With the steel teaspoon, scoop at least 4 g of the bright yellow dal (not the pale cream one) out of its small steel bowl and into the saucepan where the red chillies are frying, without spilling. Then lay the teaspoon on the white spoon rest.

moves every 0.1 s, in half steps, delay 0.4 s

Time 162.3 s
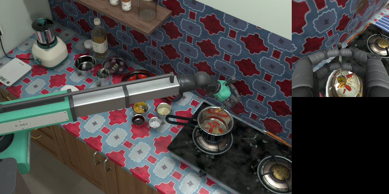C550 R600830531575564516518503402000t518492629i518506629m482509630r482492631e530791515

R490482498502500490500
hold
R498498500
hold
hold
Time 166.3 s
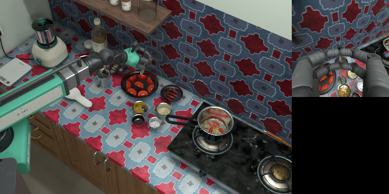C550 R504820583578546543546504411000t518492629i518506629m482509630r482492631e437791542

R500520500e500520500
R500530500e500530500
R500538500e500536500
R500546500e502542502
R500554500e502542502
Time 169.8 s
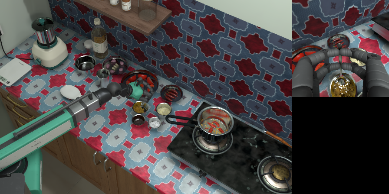C550 R507884585572558539545503411000t518492629i518506629m482509630r482492631e443849546

R502526502490500516500
R496520500494500514500
R492510494
R488502492498500502500
R486500492
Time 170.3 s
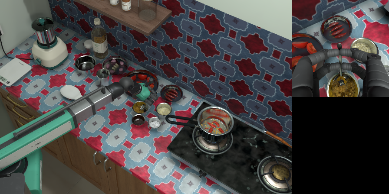C550 R511897587555578529544502410000t518492629i518506629m482509630r482492631e457849554

R490500494
hold
hold
R500500500
hold
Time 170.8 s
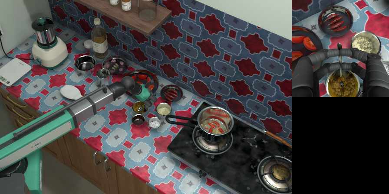C550 R508900585550583526544502410000t518491629i518506629m482509630r482492631e457849554

hold
R498500500
R496498500
R490498496502500500500
R488500494
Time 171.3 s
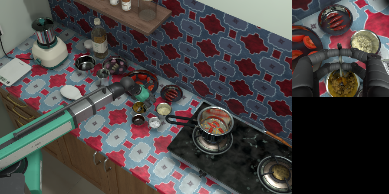C550 R507900585550583526544502410000t518491629i518506629m482509630r482492631e457849554

R490500494
R494500498
R502500500
R508500504
R510500506
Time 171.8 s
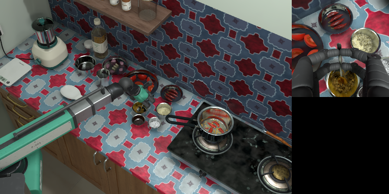C550 R506900584550583527544503410000t518491629i518506629m482509630r482492631e455849552

R508500504
R498500500
R490500496
R488498494
R490500494
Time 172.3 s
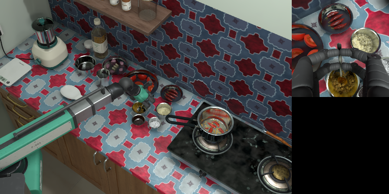C550 R506900584550583527544503410000t518491629i518506629m482509630r482492631e456849553

R494502496
R498502498498500502500
R500502500
R502502502
R506502504
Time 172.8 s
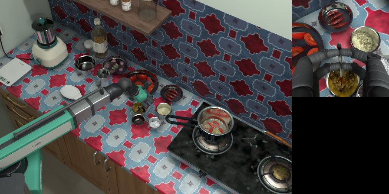C550 R504900583550583527544503410000t518491629i518506629m482509630r482492631e454849552

hold
hold
hold
hold
hold
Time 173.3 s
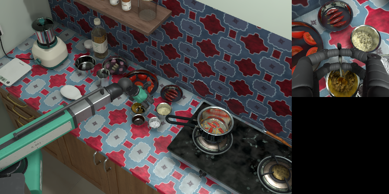C550 R505901584549583526544502410000t518491629i518506629m482509630r482492631e455849552

hold
hold
hold
hold
R502494500e502494500
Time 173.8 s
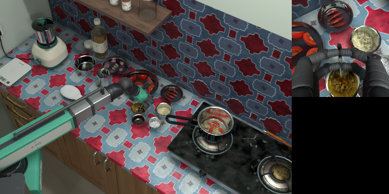C550 R505900584549583526544502410000t518491629i518506629m482509630r482492631e455849553

R502486500e502486500
R500476500e502476500
R500468500e500466500
R500458500e498462500
R500450500e496458498
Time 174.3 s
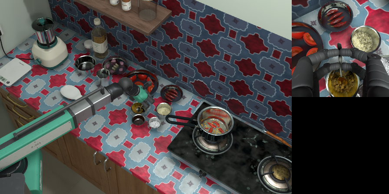C550 R505900584549583526544502410000t518491629i518506629m482509630r482492631e455849553

R500446500e494456496
R500448500e498458498
R500448502e498458498
R500450502e500458500
R500448500e500458498
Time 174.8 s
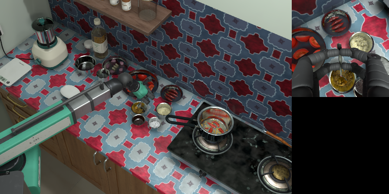C550 R505890584549583527544502410000t518492629i518506629m482509630r482492631e455839552

R500450500e500458498
R500450500e500458498
R500450500e500458500
R500450500e500458498
R500448500e498458498
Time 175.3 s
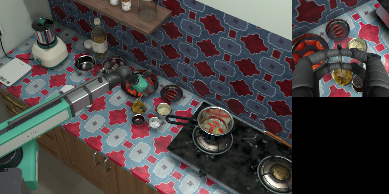C550 R505877584550582527544503410000t518492629i518506629m482509630r482492631e454827552

R500450500e500458498
R500450500e500458498
R500448500e500458498
R500450500e500458498
R500450500e500458500
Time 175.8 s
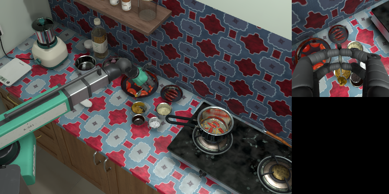C550 R505865584550582527544502410000t518492629i518506629m482509630r482492631e454814552

R500450500e500458498
R500450500e500458500
R500456500e502458500
R500466500e506460502
R500476500e504474502
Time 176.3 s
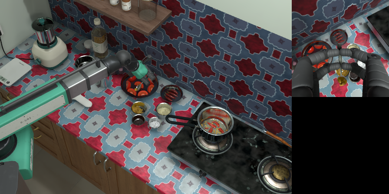C550 R505853584550582527544502410000t518492629i518506629m482509630r482492631e454802552

Re502488500
hold
hold
R500500500
hold
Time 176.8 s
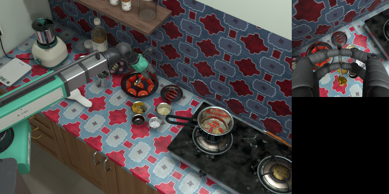C550 R505842584549583526544502410000t518492629i518506629m482509630r482492631e455791553

hold
R500502500498500502500
R502504498498500506500
R508510496496500508500
R516514494492502512500
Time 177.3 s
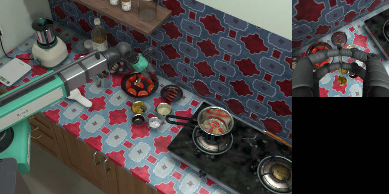C550 R505842584549583526544502410000t518492629i518506629m482509630r482492631e455791553

R526518492490504516500
R538520488490504518500
R552520483490504520500
R564516479490504520500
R576512475492504518500
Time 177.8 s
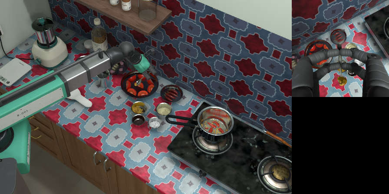C550 R507844583544587523544502410000t518492629i518506629m482509630r482492631e460791554

R584510471494504514500
R590508469494504512500
R596506467494506510500
R600504465496506506500
R602502463498506504500
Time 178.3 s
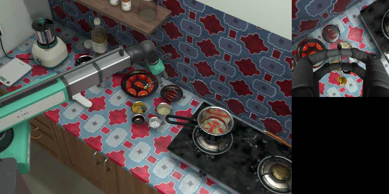C550 R522849578528595514540501408000t518492629i518506629m482509630r482492631e483791556

R602500461498506504500
R604500461498508502500
R606500459500508500500
R606500455500508498500
R606500453500508498500
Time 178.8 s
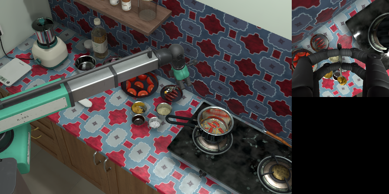C550 R549851568521597509535501406000t518492629i518506629m482509630r482492631e514791552

R606502451500506500500
R601500447500506498500
R593498441500508496500
R581496435502508494500
R569494429504506490500
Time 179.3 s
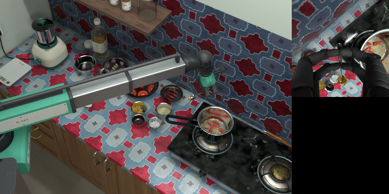C550 R578851556520598507528501404000t518492629i518506629m482509630r482492631e542791543

R553490425504506482500
R535484428504506476500
R517478434506504470500
R503470444508504464500
R490460458510502460500
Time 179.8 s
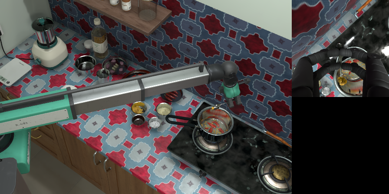C550 R604850539525597507522502402000t518492629i518506629m482509630r482492631e564791528

R480450472510502456500
R472442482510502454500
R466434490510500454500
R462432492510500456500
R462434492508500460500
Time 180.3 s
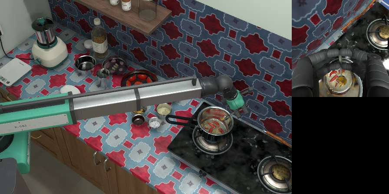C550 R609843522552584512518503402000t518492629i518506629m482509630r482492631e552791510

R466444492506500466500
R472454494506500474500
R480466496504500482500
R486478498502500488500
R494488500502500494500
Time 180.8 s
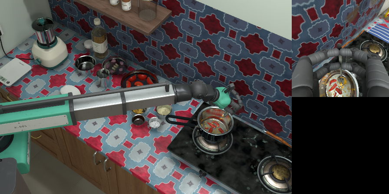C550 R600824519582555518519504402000t518492629i518506629m482509630r482492631e525791503

R498496500
hold
hold
hold
hold
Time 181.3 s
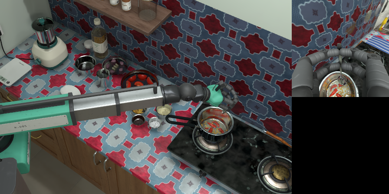C550 R595816518589541519519504402000t518492629i518506629m482509630r482492631e515791501

hold
hold
R492500506
R482500512500498500500
R466500520500496500500
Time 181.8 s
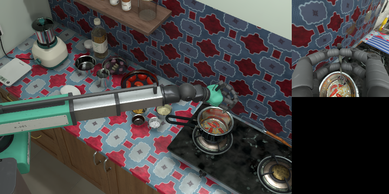C550 R595816518589540519519504402000t518492629i518506629m482509630r482492631e515791501

R452500528500496500500
R446500533500496500500
R450500530500494500500
R462500522
R476500512500498500500
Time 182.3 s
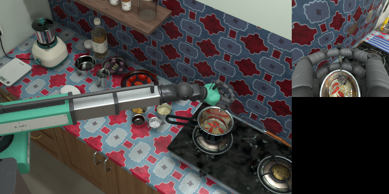C550 R591816520589540521521504402000t518492629i518506629m482509630r482492631e512791503

R490500506
hold
hold
hold
R490500510500498500500
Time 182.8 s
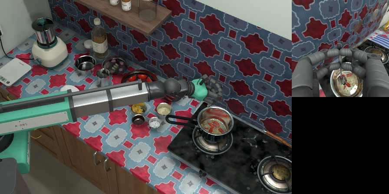C550 R579816527588540524524504403000t518492629i518506629m482509630r482492631e500791507

R478502522500496500500
R460502542500494502500
R445504561500490502500
R429504573500488502500
R417504581500486502500
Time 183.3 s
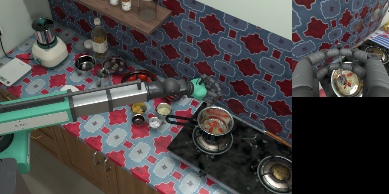C550 R578816528588540524525504403000t518492629i518506629m482509630r482492631e500791508

R409504583500484502500
R407504579500484502500
R407506575500484502500
R405506573500484502500
R401506569500484502500
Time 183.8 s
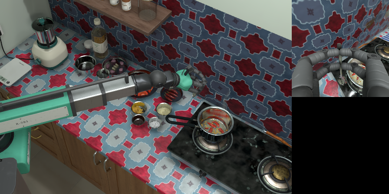C550 R561817546585542533534504406000t518492629i518506629m482509630r482492631e485791518

R399504565500484502500
R397504561500484502500
R397506557500484504500
R406506549500484502500
R420504539500486502500
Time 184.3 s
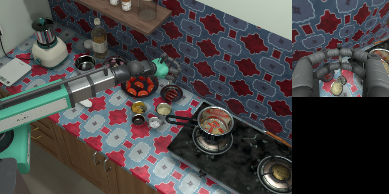C550 R534818567578544544547505412000t518492629i518506629m482509630r482492631e463791529

R442502527500490502500
R464500516498494502500
R484500508
R496500502500498500500
hold
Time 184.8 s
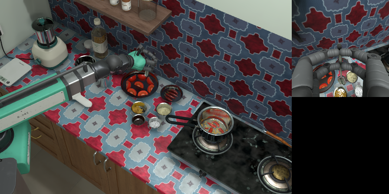C550 R507819582570545555559505420000t518492629i518506629m482509630r482492631e442791534

hold
hold
hold
R502502500
hold
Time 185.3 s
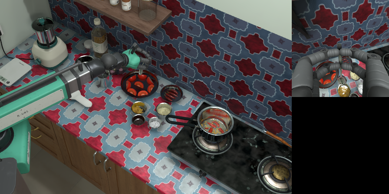C550 R502819584568546556562505421000t518492629i518506629m482509630r482492631e439791535

hold
R500500498
hold
R500500500
R500502500
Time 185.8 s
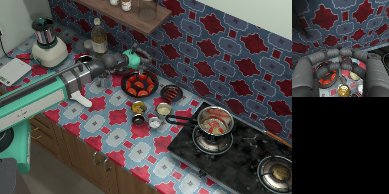C550 R502819584568546557562505421000t518492629i518506629m482509630r482492631e439791535

R500510500e500508500
R500520500e500520500
R500530500e500528500
R500538500e500536500
R500546500e502542502
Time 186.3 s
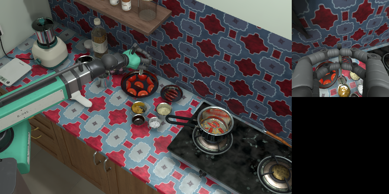C550 R502819584568546556562505421000t518492629i518506629m482509630r482492631e439791535

R500554500e502544502
R500554500e502542502
R500552500e502542502
R500552500e502542502
R500550500e500542502
